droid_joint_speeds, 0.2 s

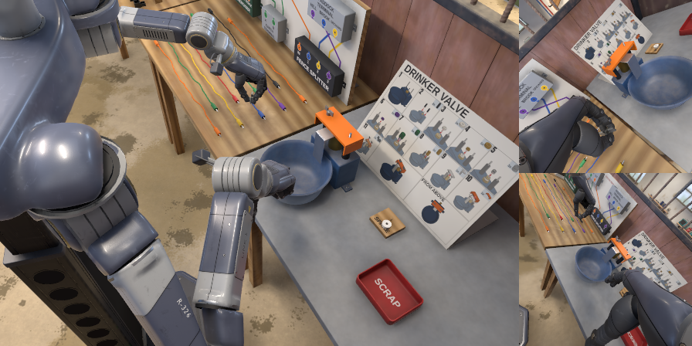R joints 56 53 -96 127 42 -73 23, 362 -62 234, 0 0 -100, 71 70 0, 96, tips 15 -12 123, 24 105 124, 6 106 125, -10 40 66, -22 39 60. L joints 95 65 -105 115 49 -53 20, 416 316 187, 0 0 -100, -99 13 0, 3, tips 16 -36 124, 25 -53 126, 7 -56 126, -10 -43 55, -22 -42 51. Torso joints 719. Base. Camera 225 -578 978, 15 61 -78, 97 -24 -1

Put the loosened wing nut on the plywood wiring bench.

[0.01, -0.01, -0.02, -0.01, -0.01, 0.01, -0.01, 0.00, 0.000, 0.000, 0.000, 0.000, 0.000, 0.000, 0.000, 0.000, 0.000, 0.000, 0.000, 0.000, 0.000, 0.000, 0.000, 0.36, -0.30, -0.60, -0.38, -0.32, 0.58, -0.32, 1.00, 0.000, 0.000, 0.000, 0.000, 0.000, 0.000, 0.000, 0.000, 0.000, 0.000, 0.000, 0.000, 0.000, 0.000, 0.000, 0.004, 0.000, 0.000, 0.00]
